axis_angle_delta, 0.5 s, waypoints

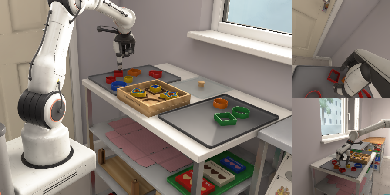R 686 254 920, 1 0 -100, 74 68 1, 30, tips 22 31 176, 21 103 178, 9 62 105, -14 57 93, -31 55 85. Base. Camera -435 -804 1391, 72 57 -39, 63 -78 3

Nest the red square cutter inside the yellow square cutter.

position: 0.4 1.4 -1.0; rotation: 0.18 -0.10 0.98 2.8; gripper: 3.0; thumb: 0.0 0.0 0.0; index: 0.0 -0.1 0.0; middle: 0.0 0.0 0.0; ring: 0.0 0.0 0.0; little: 0.1 0.0 0.0
base: 0.0 0.0 0.0
